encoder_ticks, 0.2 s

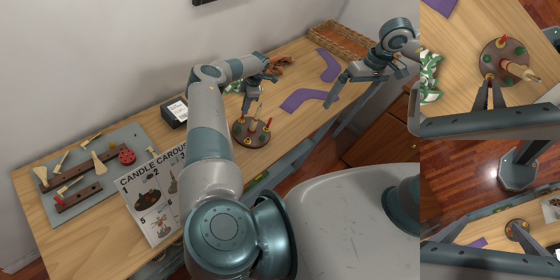R joints 94 61 -82 121 -82 99 -119, 501 -329 325, 0 0 -100, 0 100 0, 128. L joints 83 -3 -104 51 -87 74 -43, 712 -62 95, 0 0 -100, -99 12 0, 12. Torso joints 813. Base. Camera -1 299 885, 57 -17 -80, -18 -98 9
3119,2744,1116,3424,1111,3175,688,128,2987,2015,863,2627,1057,2893,1563,12,813,0,0,2048

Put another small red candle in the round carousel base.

3119,2744,1116,3424,1111,3175,688,128,2987,2014,863,2625,1058,2894,1562,35,812,0,0,2048
